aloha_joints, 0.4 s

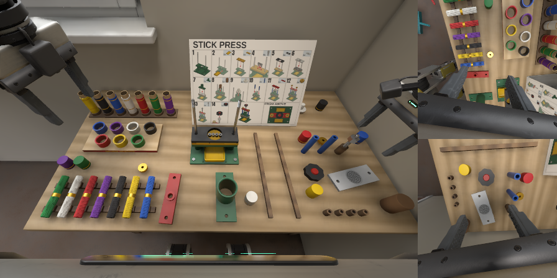R joints 87 87 -88 116 -90 89 -71, 347 -396 211, 0 1 -100, 99 17 0, 74. L joints 88 65 -68 122 -79 108 -51, 350 261 310, 0 0 -100, 94 -34 0, 69. Torso joints 433. Base. Head 0 55. Camera 112 0 535, 57 0 -82, 0 -100 0
[1.533, 1.134, -1.181, 2.136, -1.387, 1.882, -0.892, 0.63, 1.512, 1.521, -1.533, 2.026, -1.577, 1.549, -1.240, 0.68, 0.433, 0.000, 0.000, 0.000, 0.001, 0.961]

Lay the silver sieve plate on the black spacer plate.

[1.533, 1.134, -1.182, 2.136, -1.388, 1.883, -0.892, 0.63, 1.346, 1.590, -1.640, 1.894, -1.659, 1.293, -1.470, 0.68, 0.433, 0.000, 0.000, 0.000, 0.000, 0.961]
